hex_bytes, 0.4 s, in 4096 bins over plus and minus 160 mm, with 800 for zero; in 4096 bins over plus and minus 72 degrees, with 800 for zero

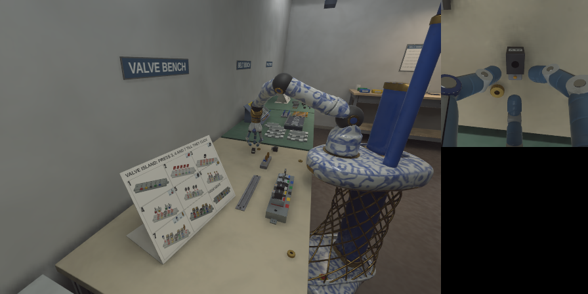R 231 503 1282, 1 100 -1, -72 1 69, 36, tips 0 -26 147, 23 13 146, -22 13 146. Base. Camera 565, 0 38 92, 100 -1 0

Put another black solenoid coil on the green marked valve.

7F280381C800800800BF0800800800800800800800800800800800800
